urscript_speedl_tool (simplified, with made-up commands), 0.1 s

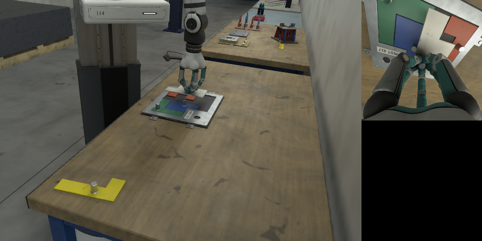R 62 444 1090, -1 100 1, 82 0 58, 10, tips 0 -13 146, 13 -4 146, 7 11 147, -7 10 146, -12 -4 145. Base. Camera 519, 3 48 88, 100 -6 0

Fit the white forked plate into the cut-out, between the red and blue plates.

speedl(in_tool([0.039, 0.007, 0.017, 0.00, 0.00, 0.00]), a=5)
rq_move(212)
set_thumb([0.000, 0.000, 0.000])
set_index([0.000, 0.000, 0.000])
set_middle([0.000, 0.000, 0.000])
set_ring([0.000, 0.000, 0.000])
set_little([0.000, 0.000, 0.000])
set_base([0.000, 0.000, 0.00])
